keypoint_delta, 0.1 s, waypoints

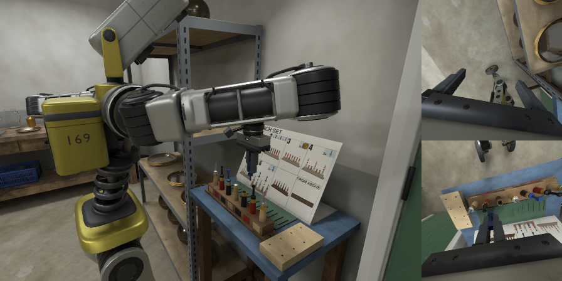R 132 287 652, 0 100 0, -51 0 86, 8. L -454 338 1020, -1 100 0, 100 1 -8, 110. Base. Camera 482, 0 28 96, 100 2 0

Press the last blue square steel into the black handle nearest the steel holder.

R491516516495500507504500493 L501500500499500499499500502 B500500500
